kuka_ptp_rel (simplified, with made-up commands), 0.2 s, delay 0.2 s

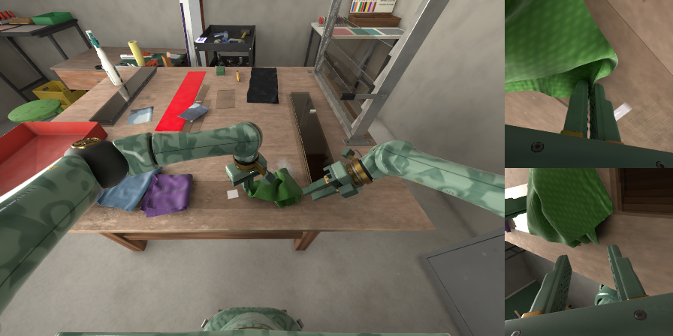R joints 70 63 -77 109 126 -62 44, 453 -176 56, -2 70 -72, 5 -72 -70, 40. L joints 85 13 -90 86 106 -102 -44, 501 16 18, 1 -1 -100, -51 86 -1, 5. Torso joints 248. Base. Head 0 50. Camera 181 0 498, 64 0 -77, 0 -100 0

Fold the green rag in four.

L: PTP_REL {A1 0.00, A2 0.21, A3 -0.03, A4 0.33, A5 -0.01, A6 0.00, A7 0.12}
L: GRIP(6.7)
